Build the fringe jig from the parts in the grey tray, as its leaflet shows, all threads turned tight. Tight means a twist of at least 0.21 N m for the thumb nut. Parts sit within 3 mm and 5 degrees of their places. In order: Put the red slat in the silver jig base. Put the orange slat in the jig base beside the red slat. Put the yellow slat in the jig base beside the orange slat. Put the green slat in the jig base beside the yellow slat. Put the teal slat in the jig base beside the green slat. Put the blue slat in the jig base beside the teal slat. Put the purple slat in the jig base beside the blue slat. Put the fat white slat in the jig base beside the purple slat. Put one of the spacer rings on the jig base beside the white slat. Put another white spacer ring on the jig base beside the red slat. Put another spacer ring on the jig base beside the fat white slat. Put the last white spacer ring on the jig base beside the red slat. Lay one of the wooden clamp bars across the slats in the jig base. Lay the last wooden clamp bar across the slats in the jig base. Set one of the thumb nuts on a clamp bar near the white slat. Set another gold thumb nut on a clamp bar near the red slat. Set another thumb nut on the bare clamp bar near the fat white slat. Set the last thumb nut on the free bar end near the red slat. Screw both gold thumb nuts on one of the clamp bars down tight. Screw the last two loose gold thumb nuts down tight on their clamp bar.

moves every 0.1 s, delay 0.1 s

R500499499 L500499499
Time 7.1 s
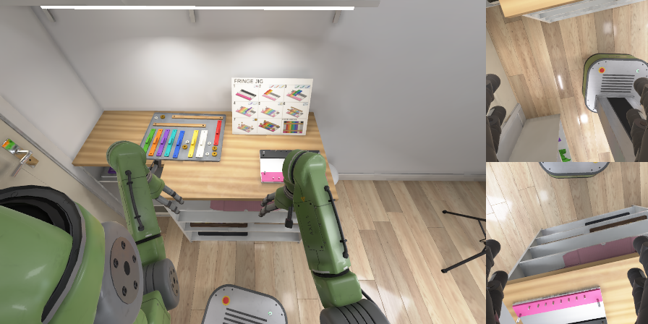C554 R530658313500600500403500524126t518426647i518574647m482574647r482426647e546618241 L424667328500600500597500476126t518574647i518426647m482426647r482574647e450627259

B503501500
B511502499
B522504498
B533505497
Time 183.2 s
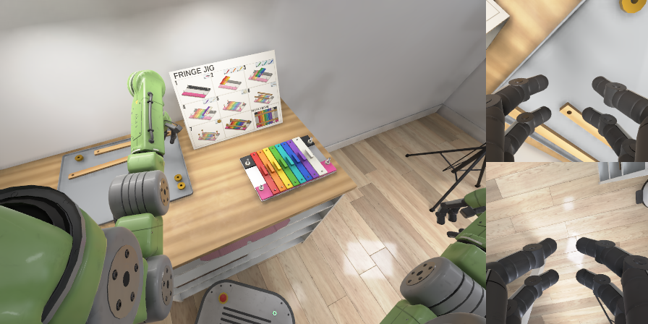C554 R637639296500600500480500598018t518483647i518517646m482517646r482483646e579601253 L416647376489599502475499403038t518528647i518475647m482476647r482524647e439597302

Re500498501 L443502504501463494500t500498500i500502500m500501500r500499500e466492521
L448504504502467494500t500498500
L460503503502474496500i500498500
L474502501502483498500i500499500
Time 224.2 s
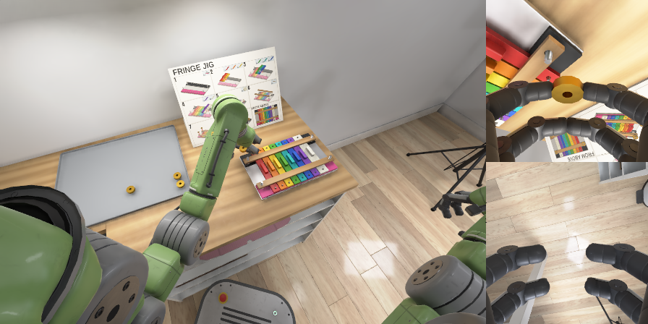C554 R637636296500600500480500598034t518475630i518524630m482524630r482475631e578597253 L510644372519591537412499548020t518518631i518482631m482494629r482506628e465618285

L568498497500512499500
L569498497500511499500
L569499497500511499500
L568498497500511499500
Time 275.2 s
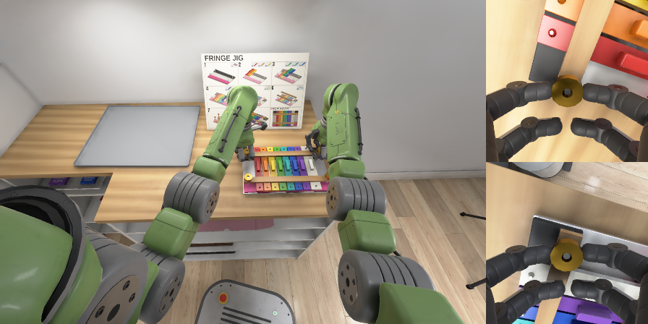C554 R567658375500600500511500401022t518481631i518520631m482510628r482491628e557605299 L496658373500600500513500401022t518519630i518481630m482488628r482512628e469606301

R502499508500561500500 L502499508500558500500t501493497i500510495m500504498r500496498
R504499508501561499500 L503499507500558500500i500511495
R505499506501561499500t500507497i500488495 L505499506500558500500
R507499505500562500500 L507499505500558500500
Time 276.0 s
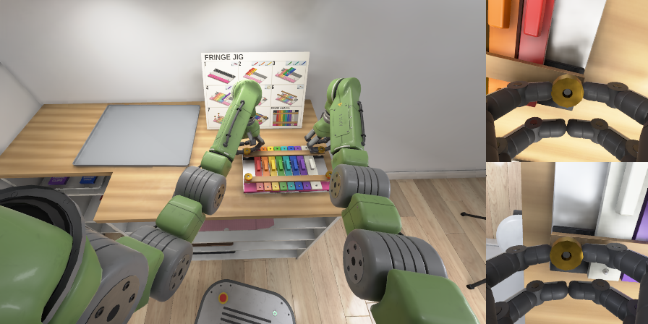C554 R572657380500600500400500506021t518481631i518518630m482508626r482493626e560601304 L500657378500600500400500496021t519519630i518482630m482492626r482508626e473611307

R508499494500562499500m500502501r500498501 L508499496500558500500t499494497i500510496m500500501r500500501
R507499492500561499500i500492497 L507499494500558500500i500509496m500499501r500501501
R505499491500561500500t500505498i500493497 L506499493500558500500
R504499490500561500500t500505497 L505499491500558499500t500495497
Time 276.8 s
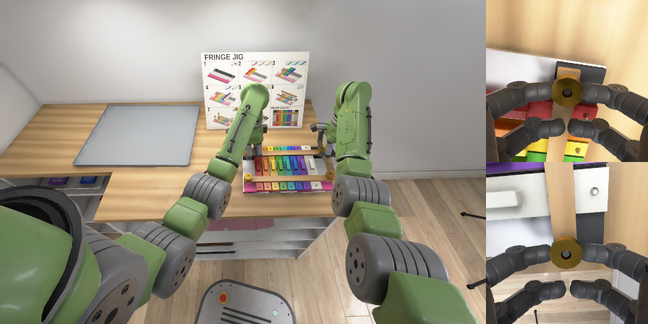C554 R576657374500600500535500594021t518481631i518518631m482509627r482491627e561610299 L505657373500600500516500599021t518519630i518481630m482491627r482509627e475617305

R495499493500548500500 L496500491500558500500t500494497i501510496m500501500r500499500e497499494
R497499496500524500500t500507497i500491496 L494499492500558500500e496501494
R498499499500507500500 L494499494500545500500
Rt500506497m500501500r500499500 L497499497500523500500
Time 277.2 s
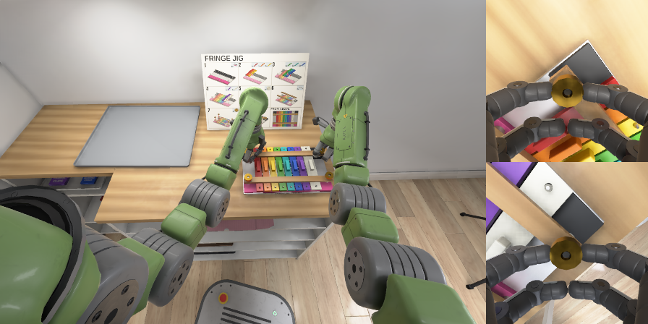C554 R575658372499600500572500570021t518481631i518518630m482508626r482493626e560612298 L503658370500600500580500560021t518519630i518482631m482492627r482508627e473619302

Rt500506498i500492497m500502501r500498501
Lt500496498i501506497m500497501r500503501
Rm500501501r500499501 L499499499500500500500t500497499i501505498m500496502r500504502
R500499499t500503498i500496498 L499499499500499500500t500498499i500503499m500498501r500502501
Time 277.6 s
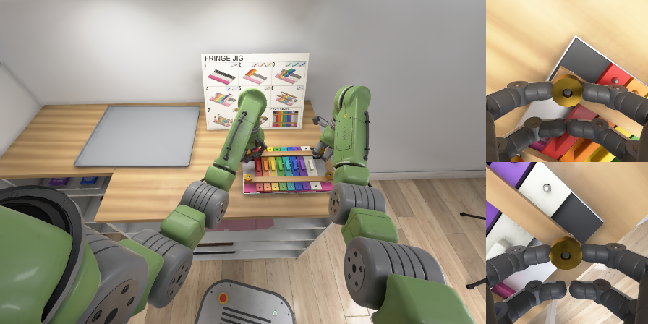C554 R575658372499600500572500570021t518481631i518518631m482510627r482491627e560612298 L503658370500600500584500555021t518519630i518481631m482491627r482509627e473619302

R500499499500497499500t500500499i500499500m500499499r500501499 L500500499500498500500t500499500i500501500m500502499r500498499
R501499501500490499500t500499500i500501500m500500499r500500499 L501500500500490500500t500501500i500499500m500502499r500498499
R501499502500478500500t500499500i500502500m500501500r500499500 L502499501500478500500t500502500i500499500m500500499r500500499
R502499504500463500500t500498500i500502500m500503500r500497500 L503499503500464500500i500498500m500498500r500502500
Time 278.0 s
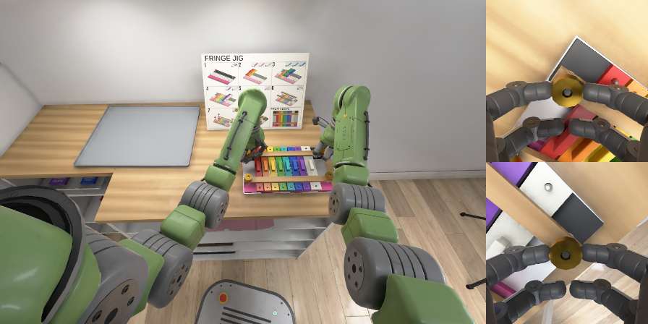C554 R575658373500600500560500580025t518479631i518520631m482510627r482491627e561611298 L503658370500600500574500567025t518521631i518480631m482491627r482509627e474619303

R503499506500450500500t500498499i500502499m500504500r500496500 L504500506500451500500t500502500i500498500m500497500r500503500
R503499507500442500500t500496499i500504499m500504500r500496500 L504499507500442500500t500503499i500496499m500491501r500509501
R501499508500439500500i500502500m500504501r500496501 L502499508500439500500t500501499m500491502r500509502
R498499507500438500500t500500501i500500501m500506502r500493502 L499499508501439500500t500499500i500499500m500492503r500508503
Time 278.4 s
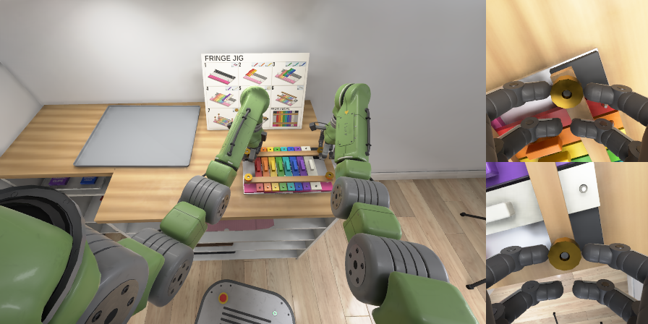C554 R576658376500600500498500600031t518476630i518523630m482513627r482487627e561607301 L505658372500600499517501599030t518523630i518477631m482485628r482514628e474613304

R495498507500438500500t500502501m500506503r500493503 L497499508501439500500i500502500r500505502
R493498506500438500500t500503500i500498500m500505502 L496498507500439500500
R492498505501438500500m500504502r500496502 L494499506500439500500m500498501r500502501e498492507
R491499503501438500500e496497504 L492499505500439500500
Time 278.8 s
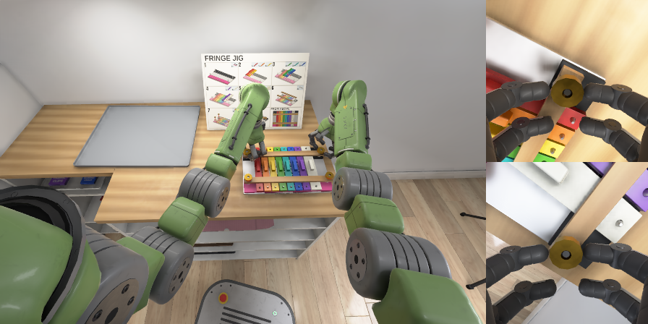C554 R574658379500600499421500561028t518477631i518522631m482519629r482481629e560602303 L504658376500600499435500576028t518522631i518478630m482480630r482521630e474609306

R491500500500439500500e496500503 L491499503501439500500
R490500498500439500500 L491499501501440500500
R490497497500438500500 L490499499500440500500
R491499494500438500500 L490499497500439500500
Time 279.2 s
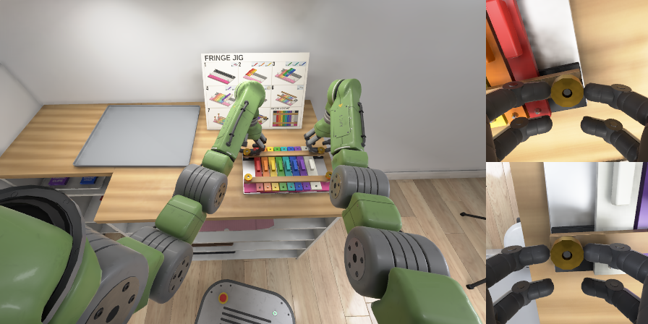C554 R570658380500600500405500467028t518478630i518522631m482521630r482479630e558603303 L500658378500600500401500489027t518522631i518478630m482478631r482522631e472606306

R492499493500438500500 L491499495500439500500
R493500491500439500500 L492499494500439500500
R495499490500439500500 L493500492500439500500
R498499489500438500500 L495500491500439500500
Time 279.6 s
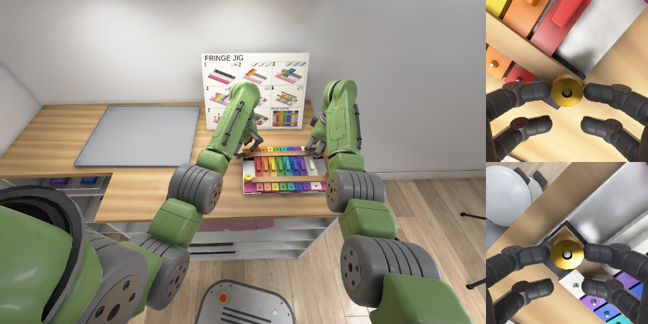C554 R567658377500600500465500406027t518478630i518522631m482521630r482479630e557605300 L496658376500600500445500417027t518522631i518478630m482478631r482522631e470602303

R499499489500438500500 L497499490500439500500
R501499489500438500500e500502496 L499499490500439500500e498498493
R503499490500438500500e501502498 L501499489500439500500e500502493
R506499491500438500500e502502498 L503499490500439500500e501502494
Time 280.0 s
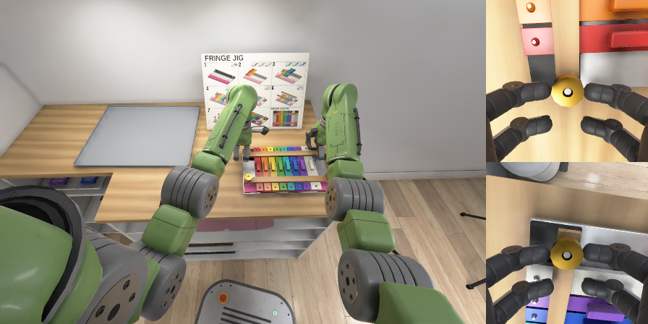C554 R567658373500600500550500414027t518478630i518521631m482521630r482479630e557607297 L496658372500600500529500404027t518522631i518478630m482478631r482522631e469601299

R507500492500439500500 L506499491500439500500
R508499494500439500500e502500498 L505500493500452500500e502498498
R508500496500438500500 L502499497500476500500
R507499497500451500500 L500500498500493500500
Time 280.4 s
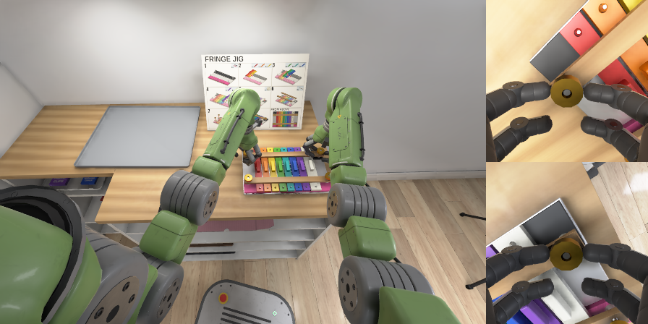C554 R570658371500600500596500473027t518478630i518521631m482521630r482479630e558608295 L498658370500600500580500440027t518522631i518478630m482478631r482522631e469601298

R504499498500475500500
hold
Re500484502
R499499499500500500500
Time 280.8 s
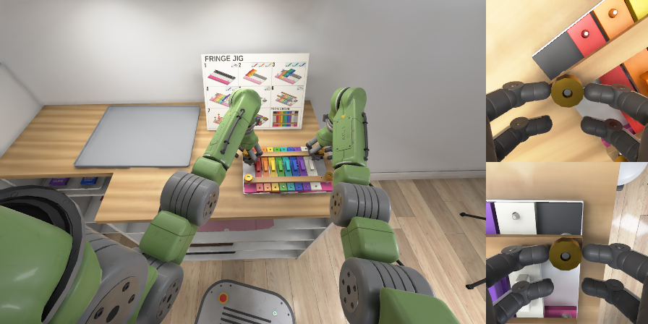C554 R572659371500600500600500506027t518478630i518521631m482521630r482479630e559607295 L498658370500600500581500441027t518522631i518478630m482478631r482522631e469601297

hold
R499499499500501500500t500506500i500495500m500495500r500505500 L499499500500501500500t500495500i500505500m500505500r500495500
R499499499500502500500 L499499500500502500500
R499499499500504500500i500498500 L499499499500504500500t501500500i500505500m500505500r500495500
R499499498500505500500t500500499i500498499m500499500r500501500 L499499499500505500500t501499499i500502499m500501499r500499499
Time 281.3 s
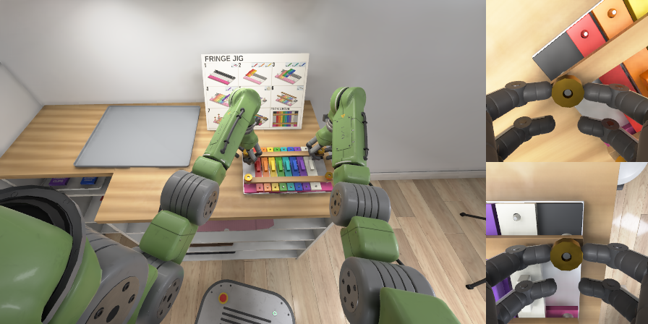C554 R571658371500600500600500502023t518481631i518520631m482517630r482483630e559607295 L497658370500600500579500438025t518521632i518480631m482483631r482517631e469601298

R499499498500508500500t500502498i500494497m500497498r500503498 L499500500500508500500t500497497i500506496m500504497r500496497
R498499499500511500500t500505497i500489495m500493497r500506497 L499500501500511500500t500493496i500510495m500507496r500493496
R497499499500519500500t500507496i500488494m500491495r500508495 L498499501500519500500t500495497i500508496m500505497r500495497
R495499500500529500500t500506497m500494497r500506497 L497498502500529500500t500494498i500508497m500504499r500496499
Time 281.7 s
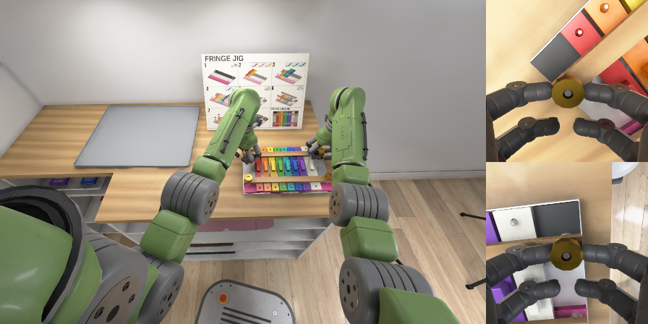C554 R571659371500600500599500486021t518481630i518518631m482511628r482488627e558608295 L497658370500600500568500426023t519520630i518481630m482488627r482512627e469602298

R494499501500541500500t500508497i500488495m500495498r500506498 L496499504500540500500i500509497
R492498502500551500500r500503500 L496499506500550500500
R492499504500557500500m500498500 L498499508500556500500t500494497i500510496m500501500r500499500
R494499506500559500500 L499499508500558500500t500493497i500511495m500502499r500498499
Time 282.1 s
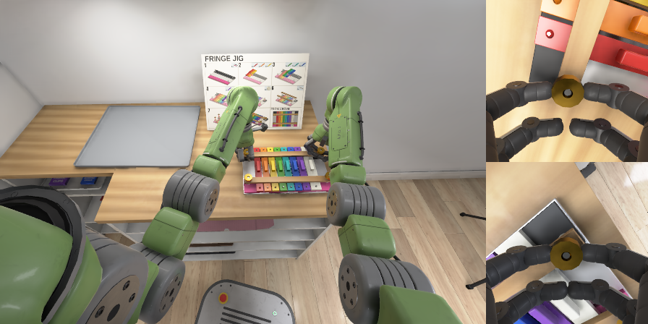C554 R568659373500600500560500420021t518482631i518519631m482507626r482493626e557609297 L496658374500600500497500400023t519520631i518481631m482490627r482510627e469604301

R495499507500560499500 L501499508500558499500t500492496i500511495m500503499r500497499
R497499508500560499500t500506497i500489495m500501501r500499501 L503499507500559499500
R499499508500560500500t500505497i500490496m500502501r500498501 L505499506501559500500
R501499508501560500500t500504498i500491496m500503501r500497501e501494506 L506499505501558500500e505511510
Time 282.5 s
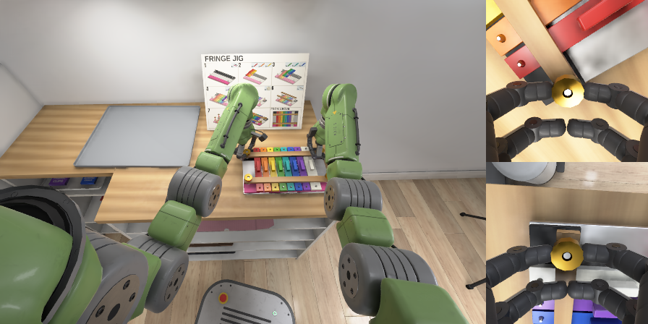C554 R567659376500600500490500401021t518482630i518519631m482508627r482492627e557607300 L497658376500600500431500428023t519519631i518481631m482492626r482508626e470606304

R503499507500560500500i500492496m500503501r500497501 L507499504500558500500
R505499507500560500500 L508499502500558500500
R506499506500560500500t500505498i500491496r500500501 L509499500500558500500
R508498504500560499500t500506497i500489495m500498499r500502499 L509499498500558500500t500494497i501511495m500499500r500501500
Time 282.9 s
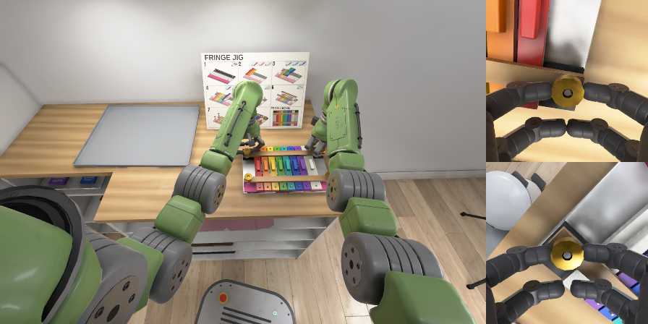C554 R569658379500600500412500452021t518482630i518519631m482511628r482490628e558604303 L501657378500600500401500513022t519519631i518481631m482492626r482508626e473609307

R508498502500560500500i500488495m500497499r500503499 L508499497500559500500
R509499500501560500500 L507499495500559500500i501510495
R509498498501560500500 L506499493500558500500i501510495
R509498496500560500500 L505499492500558500500i501511495
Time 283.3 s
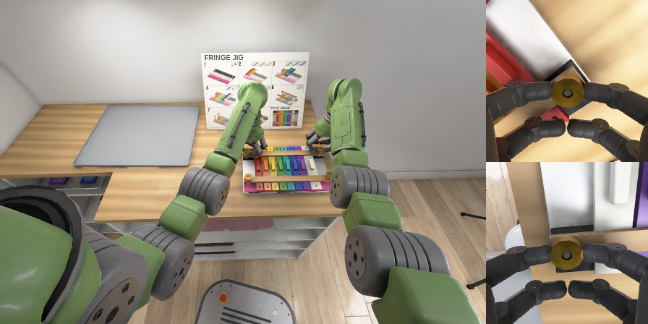C554 R572658380500600500403500525021t518482630i518519631m482508627r482492627e560603304 L504657376500600500435500576023t519519631i518481631m482491626r482508626e474612306

R508498494500560500500i500490495m500501500r500499500e503497501 L504499491500558500500t500493497i501511495e502512499
R507498493500560499500t500506498i500490496m500502501e502497499 L502499491500558500500i501511495m500501500e501513498
R505499491500560500500t500505498i500491496r500498501e502507496 L500499490499558500500i501512495r500499500e501506500
R504499490500560500500i500492497m500502501r500498501e502507498 L498500490499558500500i501512495e499508497
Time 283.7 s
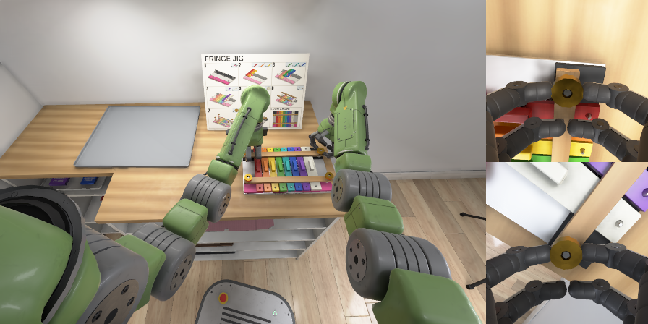C554 R575658377500600500455500589021t518481631i518518631m482509627r482491627e561606302 L505658373500600500512500599023t519519631i518481631m482492626r482508626e475617305

R502499489500560500500 L496500491500558500500i501512494e498506495
R500498489500560500500 L494499492500558500500i501511495m500499500r500501500e497504495
R498499490500560500500i500492496 L495499494500546500500t500494497i501511495
R496499490500560500500 L497499496500524500500i501510495
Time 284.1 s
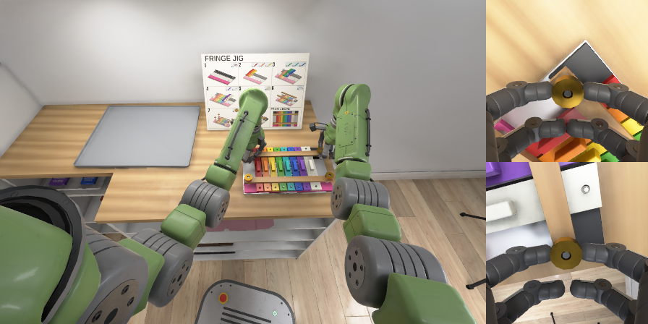C554 R575658373500600500548500588021t518481631i518518631m482510628r482490628e561610299 L503658370500600500581500559022t519519631i518481631m482492626r482509626e473619302

R495499493500547500500i500491496 L499499498500507500500i501510495
R497499496500524500500t500506497m500499500r500501500 Li501511495
R499499498500507500500i500491495r500501499 Li501512495m500501500r500499500
Rt500507496i500490495m500498499r500502499 Li502512495
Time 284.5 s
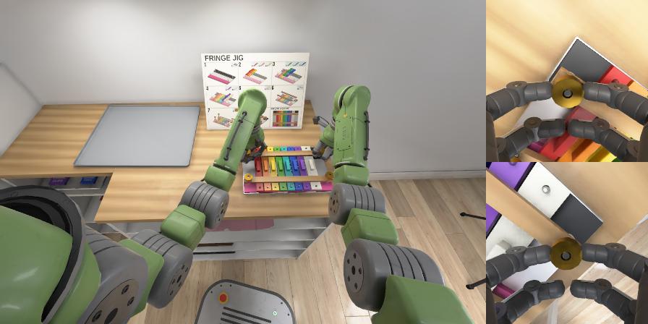C554 R574658372500600500573500568021t518481631i518518631m482510628r482490628e560612298 L503658370500600500582500557022t519519631i518481631m482491626r482509626e473619302

Li502512494
R500498498500499500500t500503499i500495498m500500499r500501500 L500499499500499500500t500496498i501506497
R500498499500498500500t500500501i500500501m500501500r500499500 L500499499500498500500t500500501i500501500m500499500r500501500
R501499500500490500500t500499500i500501500m500502501r500498501 L501499500500491500500t500501500i500499500m500498500r500502500
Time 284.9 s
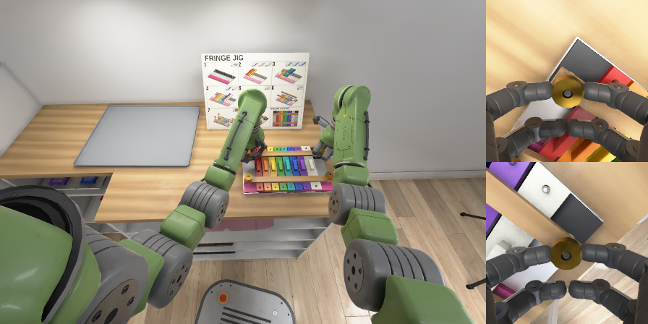C554 R574658372500600500573500569022t518481631i518519632m482509627r482491627e560612298 L503658370500600500581500559023t519520631i518480631m482492626r482508626e473619302

R502499501500478500500t500498500i500502500m500503501r500497501 L502499501500478500500t500502500i500499500m500497500r500503500
R503499503500464500500t500498499i500502499m500504501r500496501 L503500503500464500500t500502499i500498499m500497500r500503500
R503499505500451500500t500497499i500502499m500504500r500496500 L504500505500452500500t500503499i500497499m500496500r500504500
R502499507500443500500t500497499i500504499m500508501r500492501 L504499507500445500500i500497500m500493502r500507502
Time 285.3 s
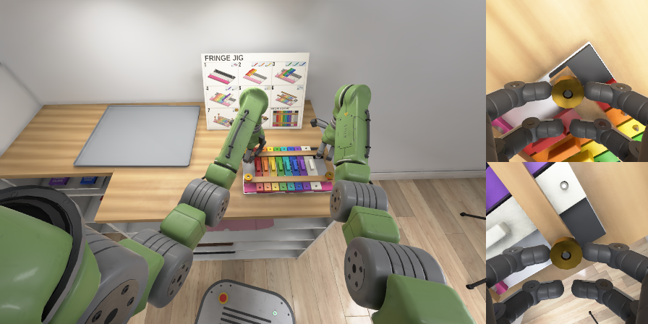C554 R576658374500600500523500597028t518477631i518521631m482513628r482487628e561609299 L504658372500600500537500593029t519523631i518478630m482488626r482512626e474616303

R500499508500441500500t501499500i500502500m500508502r500492502 L502499508500442500500t500501500i500499500m500492503r500508503
R498499508500441500500t501501500i500500499r500493502 L499499508500442500500t500499500i500501500m500493503r500507503
R496498507500440500500i500498500m500504502r500496502 L497499507501442500500m500495502r500505502
R494498506500440500500t500502500 L496498507501442500500
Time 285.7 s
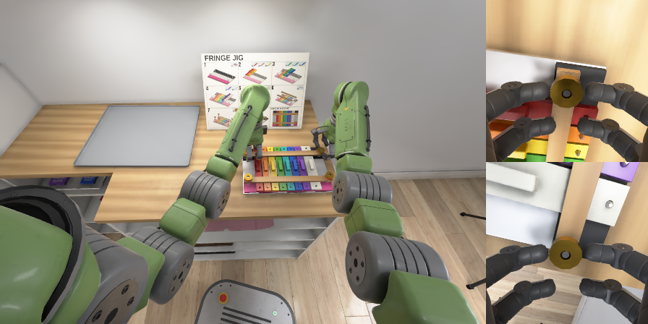C554 R575658378500600499450501587029t519477631i518523631m482520630r482480630e561604302 L504658375500600500465500594029t519523631i518477630m482481629r482519629e474611305

R493498505501440500500i500499500 L494499506500442500500t500499500i500501500m500498501r500502501e499493507
R492499503501441501500e498495502 L493499505500443500500e498493505
R491499501500441500500r500499500e496494503 L492499503500442500500e499496503
R490499500500440500500 L491500501500442500500
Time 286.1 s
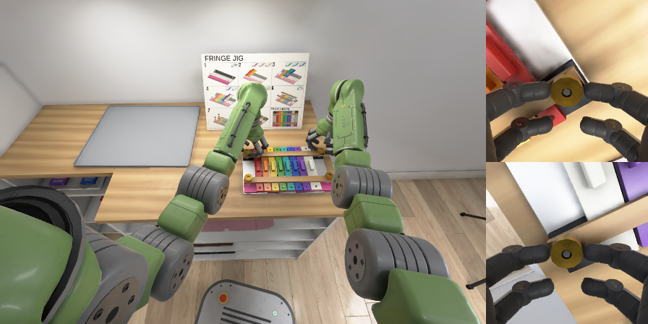C554 R572659380500600500402500520027t519478631i518522631m482521630r482479630e559602303 L502659377500600499407500538027t519522631i518478630m482479630r482521630e473609307

R490499498500440500500 L491499500501442500500
R491500495500440500500 L490500498500442500500
R492498494500440500500 L491498497500442500500
R493499492500441500500 L491499495500442500500
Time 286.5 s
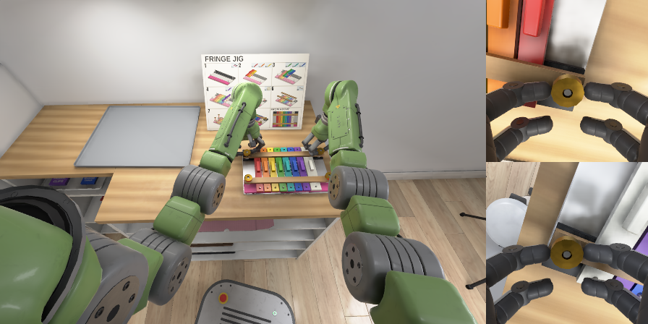C554 R568659379500600500428500430027t518478631i518522631m482521630r482478631e558602302 L498659377500600500415500448027t519522631i518478630m482479630r482521630e471606306

R494499491500441500500 L493499493500442500500
R496499489500440500500 L495500491500442500500
R498499489500440500500 L496499490500442500500
R500500489500440500500 L498499490500442500500
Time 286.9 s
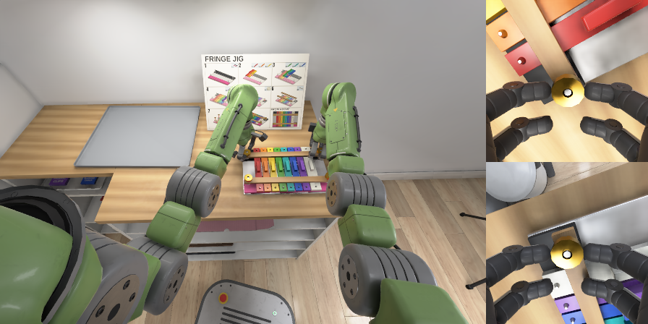C554 R567659375500600500494500400027t518478631i518522631m482521630r482478631e557604299 L496659374500600500471500404027t519522631i518478630m482479630r482521630e469603302

R502499490500440500500 L499499490500442500500
R504499490500440500500 L502499490500442500500
R505499491500440500500 L503499491500442500500e501502495
R507499493500440500500e502499498 L505499492500442500500e502506497
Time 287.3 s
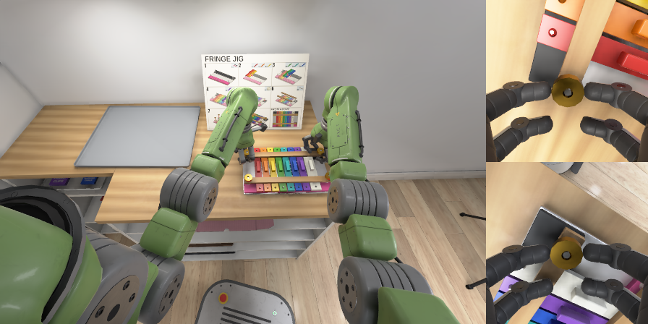C554 R568659372500600500572500431027t518478631i518522631m482521630r482478631e557604295 L496659371500600500552500414027t519522631i518478630m482479630r482521630e469601298

R508499495500441500500e503501500 L506500493500442500500e503504498
R506500496499454500500 L506499495500454500500e503502500
R503500497499476500500 L503500497500476500500
R501499499500493500500
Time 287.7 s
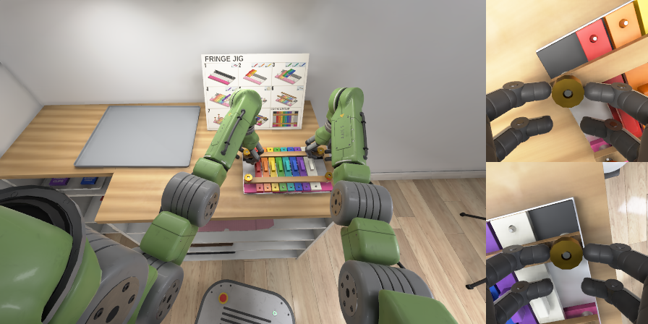C554 R571659371500600500599500486027t518478631i518522631m482521630r482478631e558604295 L498659369500600500592500461027t519522631i518478630m482479630r482521630e469603297

hold
hold
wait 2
R499498499
hold
